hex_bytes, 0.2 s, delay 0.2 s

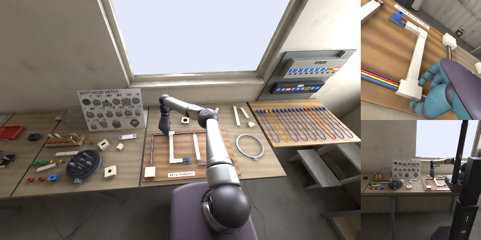R -85 788 527, 5 100 -2, -10 -1 -100, 22, tips 15 22 125, 15 73 125, 7 44 64, -10 42 57, -22 41 51. Base. Head -4 51. Camera 1673, 0 77 63, 100 0 0

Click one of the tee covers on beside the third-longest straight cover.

84D7817DB8B77C6807B4A8008008008008008007FA7FE82F8017DE8258077FA815800800800800800
